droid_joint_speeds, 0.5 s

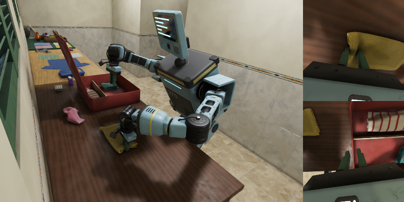R joints 134 61 -80 116 101 -103 47, 451 -292 200, 9 0 -100, 19 -98 2, 22. L joints 116 33 -91 91 91 -80 61, 552 134 16, -1 -15 -99, 5 -99 15, 26. Torso joints 357. Base. Camera 857 801 654, -50 -74 -45, -85 53 6

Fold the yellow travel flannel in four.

[0.00, 0.00, 0.00, 0.00, 0.00, 0.00, 0.00, 0.80, 0.00, 0.00, 0.00, 0.00, 0.00, -0.01, 0.00, 0.85, 0.000, 0.000, 0.000, 0.000]
